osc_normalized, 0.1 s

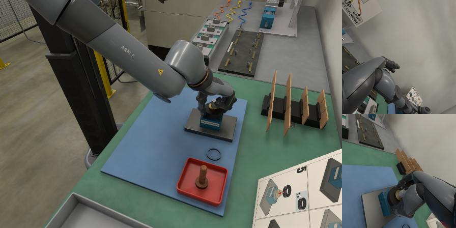R 513 -377 947, 0 1 -100, 91 42 1, 48, tips 16 14 124, 27 80 124, 6 78 125, -14 42 57. L 424 214 1154, 4 -99 17, -100 -4 0, 96, tips 17 13 122, 29 -106 124, 6 -107 125, -18 -107 121. Base. Camera 445 -858 1379, -9 72 -69, 99 10 -3

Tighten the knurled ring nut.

[-0.003, 0.004, -0.002, -0.002, 0.004, -0.093, 0.30, 0.000, 0.000, 0.000, 0.000, 0.000, 0.000, 0.000, 0.000, 0.000, 0.000, 0.000, 0.000, 0.000, 0.000, 0.000, 0.000, 0.000, 0.000, -1.00, 0.000, 0.000, 0.000, 0.000, 0.000, 0.000, 0.000, 0.000, 0.000, 0.000, 0.000, 0.000, 0.000, 0.000, 0.000]
